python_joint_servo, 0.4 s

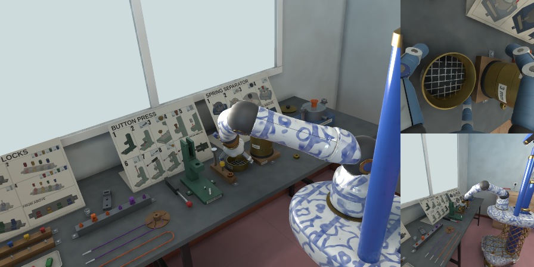R joints -47 65 -52 101 23 15 113, 627 -50 55, 41 -52 -75, -44 -83 34, 131, tips 0 -74 146, 63 36 147, -64 36 147. Torso joints 531. Base. Camera -285 768 828, 72 -50 -47, -61 -78 -11
arm.servo_j([-0.820, 1.126, -0.910, 1.764, 0.398, 0.257, 1.978])
arm.gripper.move(0.131)
arm.move_thumb(0.000, -0.074, 0.146)
arm.move_index(0.063, 0.036, 0.147)
arm.move_middle(-0.064, 0.036, 0.147)
torso.move(0.531)
base.move(0.000, 0.000, 0.000)

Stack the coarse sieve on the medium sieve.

arm.servo_j([-0.805, 1.146, -0.897, 1.754, 0.406, 0.244, 1.981])
arm.move_thumb(0.000, -0.073, 0.146)
arm.move_middle(-0.063, 0.037, 0.146)
